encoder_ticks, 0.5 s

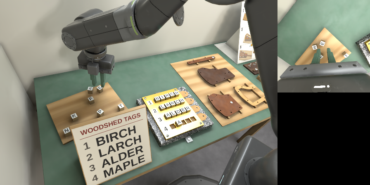R joints -13 57 62 0 61 73, 681 82 73, -1 0 -100, -86 -51 1, 22. Torso joints 481. Base. Camera 300 381 554, 37 -57 -74, -76 -64 10
1895,2695,2757,2049,2746,2877,22,481,0,0,2048

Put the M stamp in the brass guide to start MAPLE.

1887,2757,2666,2050,2770,2816,22,481,0,0,2048
